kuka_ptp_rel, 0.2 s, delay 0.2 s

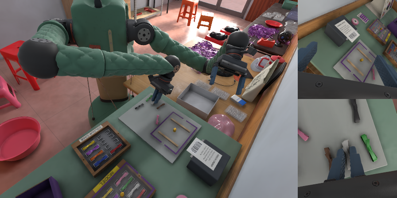R joints 108 -9 -101 107 -81 94 170, 479 271 31, 20 -32 -93, -84 -54 0, 11. L joints 9 61 30 126 -95 80 16, 616 520 234, 75 -40 -53, -32 -92 24, 110. Torso joints 450. Camera 1037 120 655, -67 14 -73, 15 99 6

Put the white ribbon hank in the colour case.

R: PTP_REL {A1 0.70, A2 4.83, A3 -0.38, A4 1.21, A5 -0.81, A6 0.27, A7 -4.20}
R: GRIP(0.0)
